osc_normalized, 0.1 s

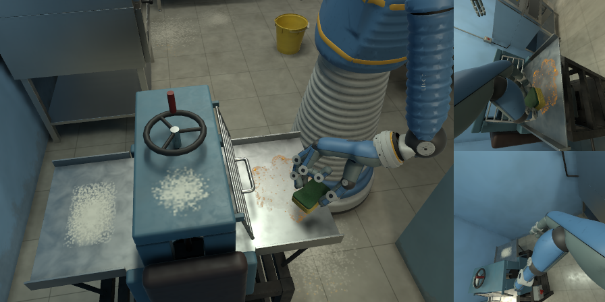R 831 -62 1386, -3 88 -47, 90 -18 -39, 154, tips 26 -17 196, 37 167 199, 7 168 200, -22 168 194. L 451 717 951, 48 23 -85, -54 84 -8, 53, tips 26 -35 198, 42 -113 200, 11 -113 200, -19 -65 104. Camera 777 1251 1753, -10 -66 -74, -99 16 -1

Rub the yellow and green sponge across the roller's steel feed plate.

[-0.002, -0.003, 0.001, 0.000, 0.000, 0.000, -1.00, 0.000, 0.000, 0.000, 0.000, 0.000, 0.000, 0.000, 0.000, 0.000, 0.000, 0.000, 0.000, -0.014, 0.036, -0.084, 0.000, 0.000, 0.000, 0.51, 0.000, 0.000, 0.000, 0.000, 0.000, 0.000, 0.000, 0.000, 0.000, 0.000, 0.000, 0.000]
